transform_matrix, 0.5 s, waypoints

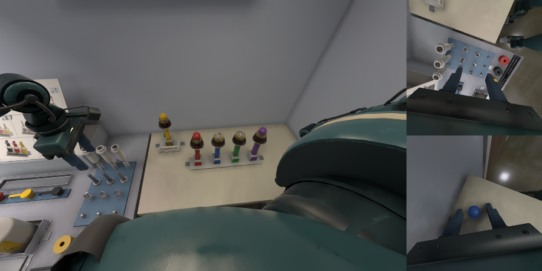R 123 -622 19, -47 -8 -88, -17 98 0, 52. L 486 119 259, 0 0 -100, -94 34 0, 54. Base. Head -31 47. Camera 97 -42 618, 58 -35 -73, -52 -85 0
right matrix: -0.865 -0.174 -0.471 0.123 -0.154 0.985 -0.082 -0.622 0.478 0.001 -0.878 0.019; gripper: 0.052
left matrix: -0.343 -0.939 0.004 0.486 -0.939 0.343 -0.001 0.119 0.000 -0.004 -1.000 0.259; gripper: 0.054
base: 0.000 0.000 0.000
head: -0.547 0.822

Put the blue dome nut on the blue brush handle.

right matrix: -0.865 -0.175 -0.470 0.122 -0.154 0.985 -0.083 -0.622 0.477 0.001 -0.879 0.018; gripper: 0.014
left matrix: -0.343 -0.939 0.004 0.485 -0.939 0.343 -0.001 0.119 -0.001 -0.004 -1.000 0.259
